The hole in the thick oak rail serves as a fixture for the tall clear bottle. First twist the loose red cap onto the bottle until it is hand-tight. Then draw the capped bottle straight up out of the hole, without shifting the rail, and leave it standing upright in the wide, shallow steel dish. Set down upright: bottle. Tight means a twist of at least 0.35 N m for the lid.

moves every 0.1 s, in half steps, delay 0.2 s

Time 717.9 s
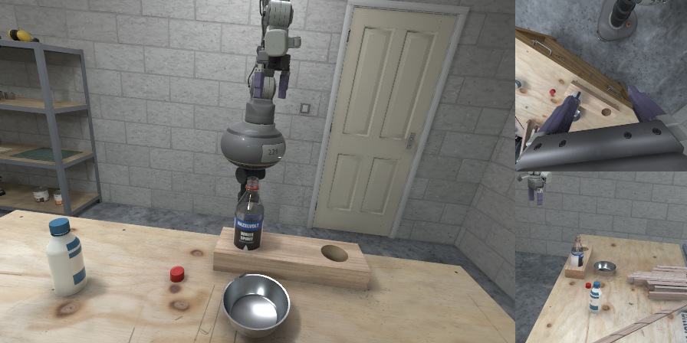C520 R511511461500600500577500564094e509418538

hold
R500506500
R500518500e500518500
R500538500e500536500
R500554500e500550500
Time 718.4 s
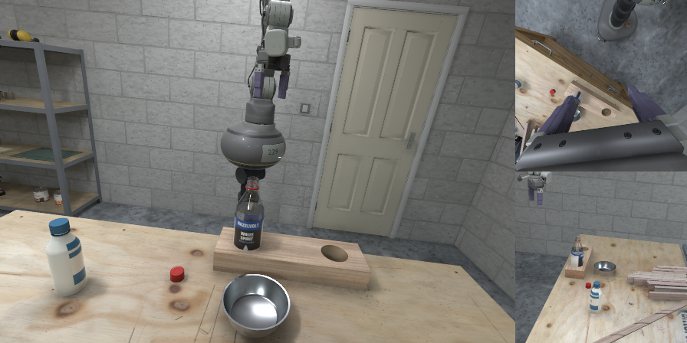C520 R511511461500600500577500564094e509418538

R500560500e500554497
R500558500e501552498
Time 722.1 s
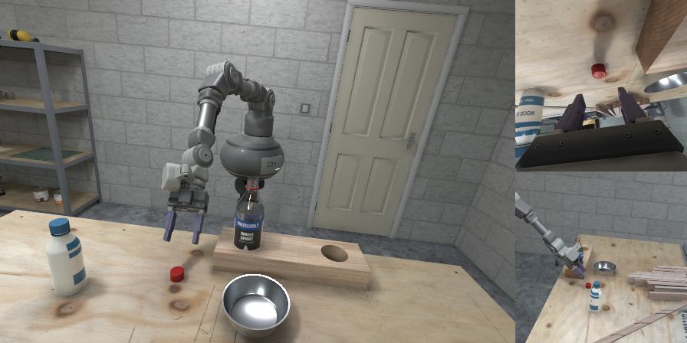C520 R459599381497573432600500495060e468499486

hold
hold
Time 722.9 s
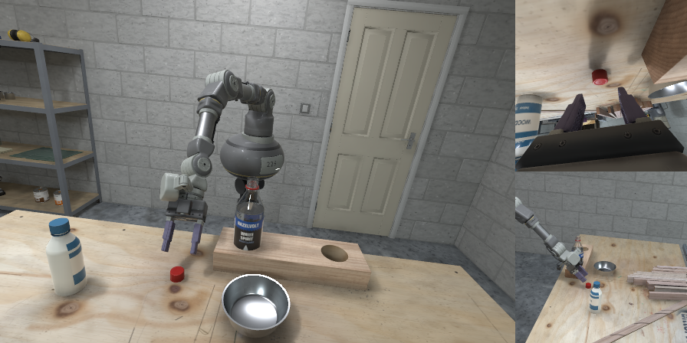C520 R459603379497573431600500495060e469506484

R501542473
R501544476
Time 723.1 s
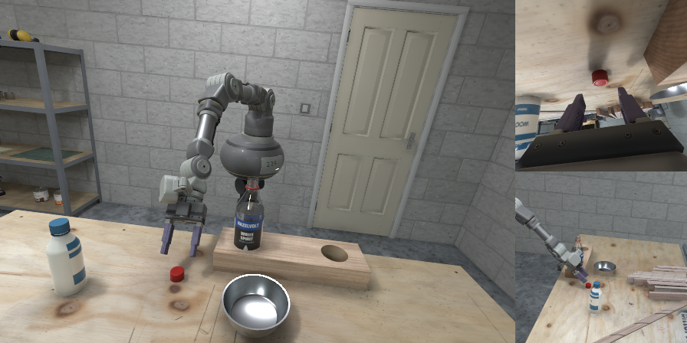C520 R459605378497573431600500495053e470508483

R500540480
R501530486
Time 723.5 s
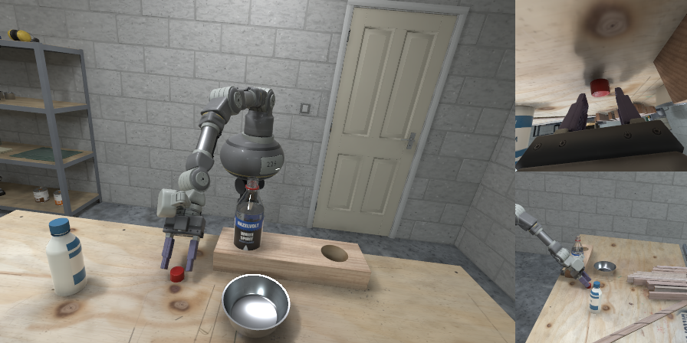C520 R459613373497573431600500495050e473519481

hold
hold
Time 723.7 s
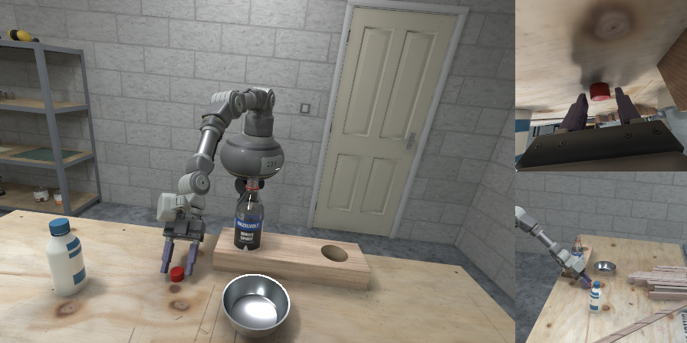C520 R459614373497573431600500495050e474522480

R500498500500500500474
hold
hold
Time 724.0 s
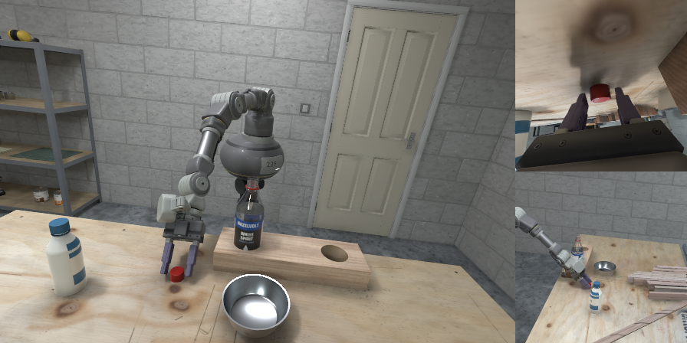C520 R459615373497573431600500495050e474523480

hold
hold
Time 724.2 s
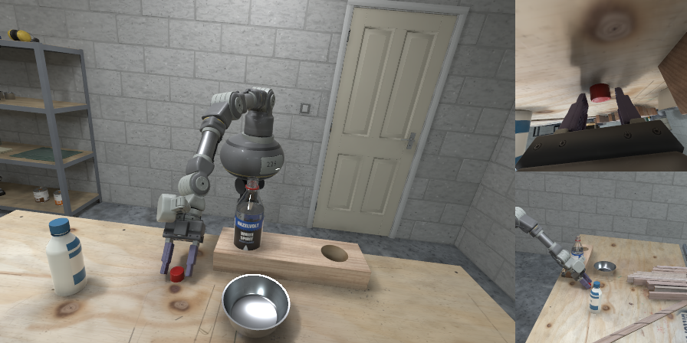C520 R459615372497573431600500495045e474523480

hold
hold
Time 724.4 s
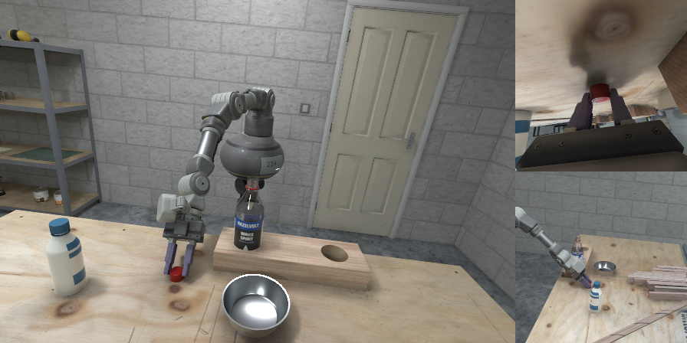C520 R459615372497573431600500495034e474523480

hold
R503478502
R505454504
R511424506
R517404511
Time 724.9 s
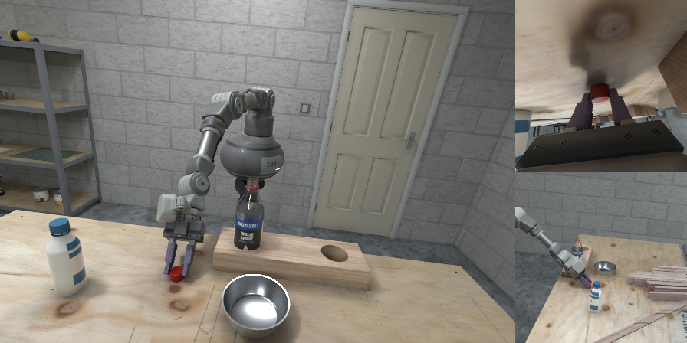C520 R459614373497573431600500495034e474522480

R526388515
R535382520
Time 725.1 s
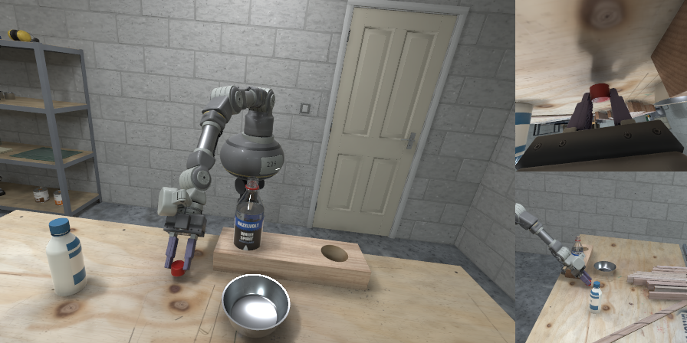C520 R460610373497572431600500495034e474516481

R543380523500498500500
R549384525
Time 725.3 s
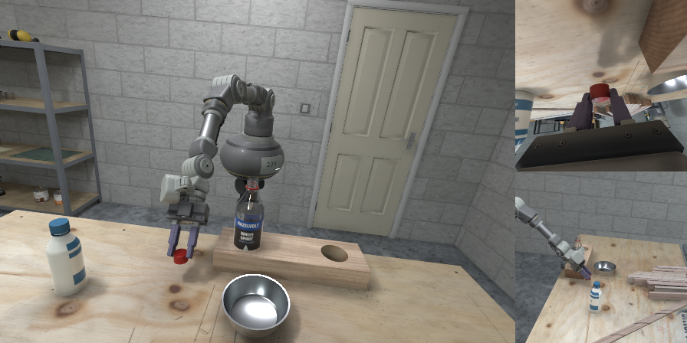C520 R462600374497572431600500495034e475506482

R555386528
R559388531
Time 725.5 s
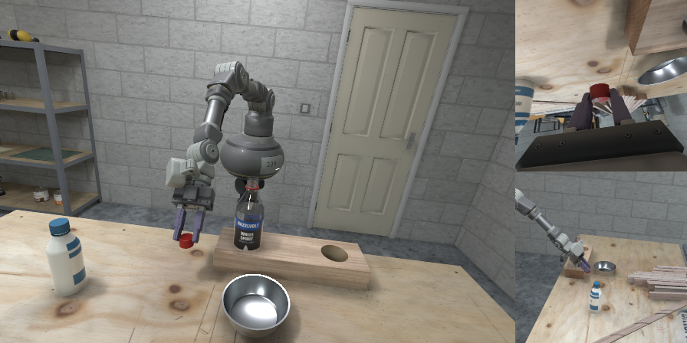C520 R465589376497572431600500495034e477496483

R565392533
R571396535
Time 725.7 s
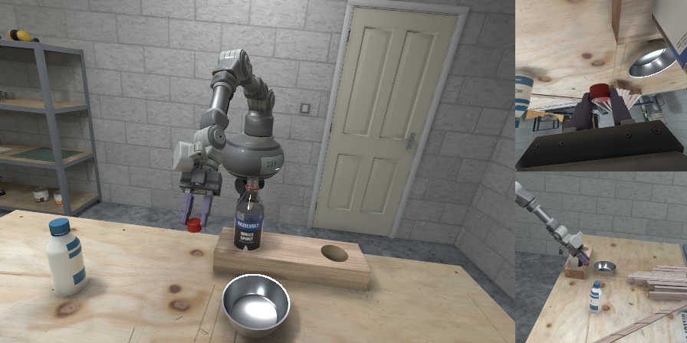C520 R469582377497572431600500496034e480486486

R577402538
R580410540
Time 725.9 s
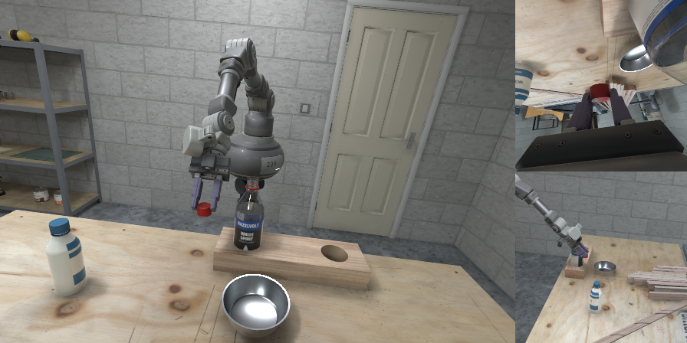C520 R475570381497572431600500496034e484477489

R584424543
R581440543502498501500
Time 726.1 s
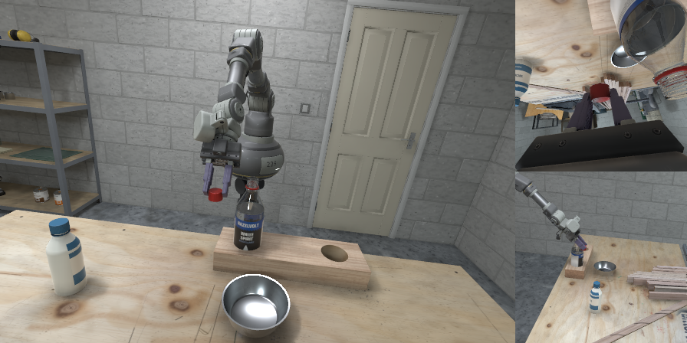C520 R481561384497572431600500496034e490469492

R574462538
R562482531
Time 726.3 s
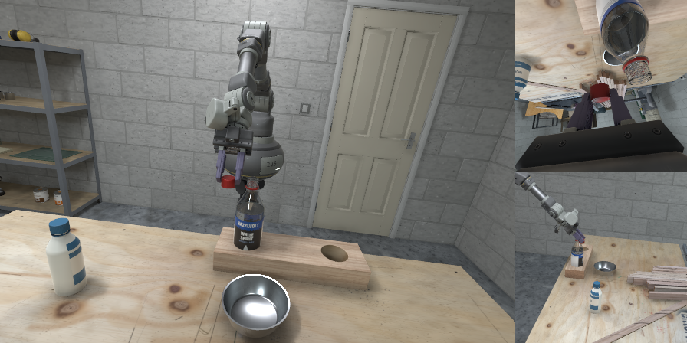C520 R488554388497572431600500496034e496462496

R544496522
R527502514
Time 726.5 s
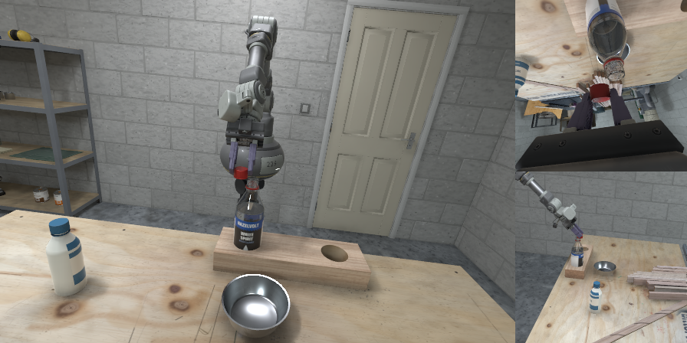C520 R495550391498572431600500497034e502458500

R512504507
hold
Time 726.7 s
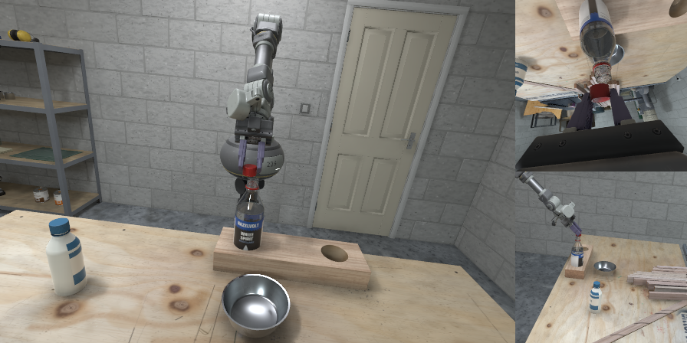C520 R500550393498572431600500497034e505456501

hold
hold
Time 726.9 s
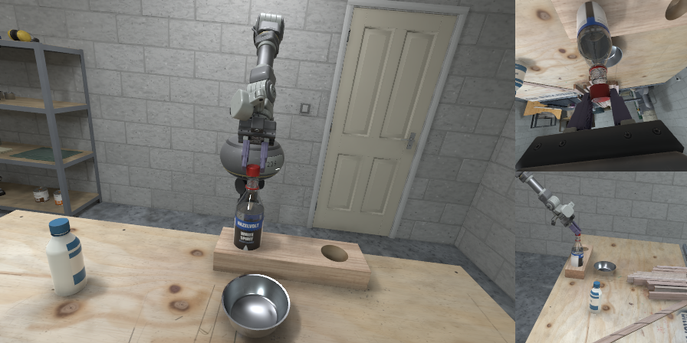C520 R501550394498572431600500497034e506456502

hold
hold
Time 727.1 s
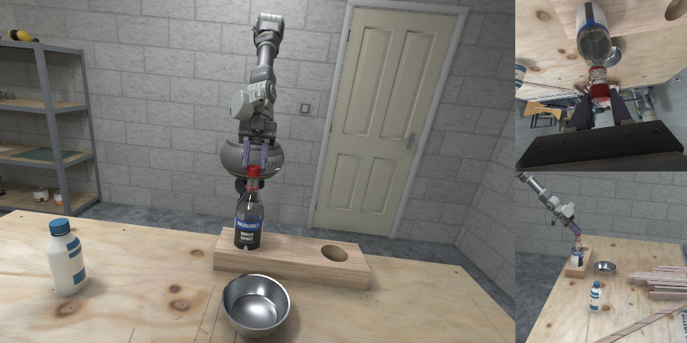C520 R501550394498572431600500497034e506456501

R500504500
R503508500
R503512500
R502512501
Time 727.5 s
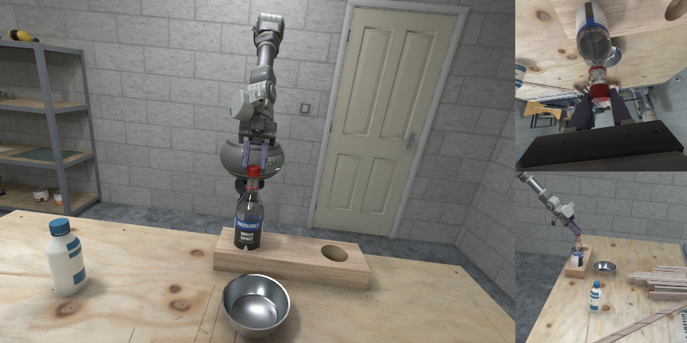C520 R501550394498572431600500497034e506456501

R500512500
R499510502
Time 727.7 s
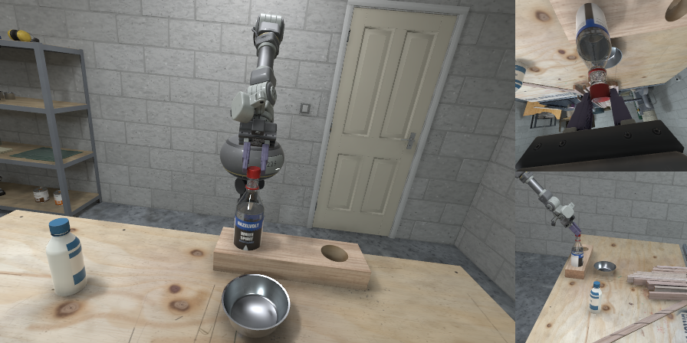C520 R501551394498572431600500497034e506456501

R500510500
R499516502
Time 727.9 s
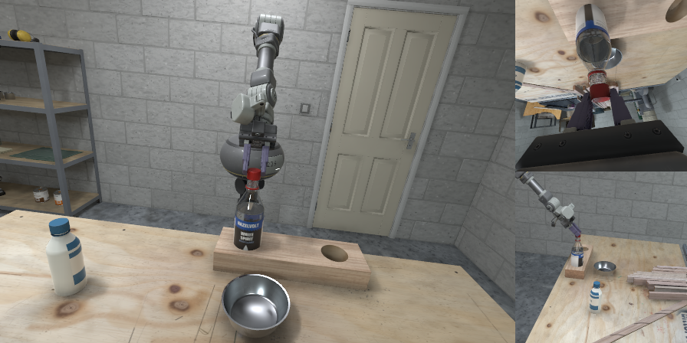C520 R502553394498572431600500497034e506457500

R500500500
hold
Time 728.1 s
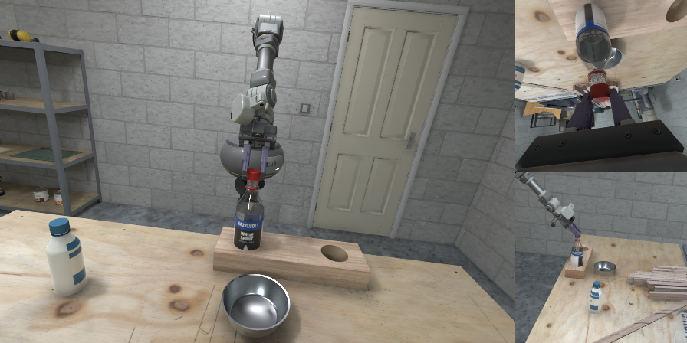C520 R502553394497572430600501497034e506457500

hold
hold
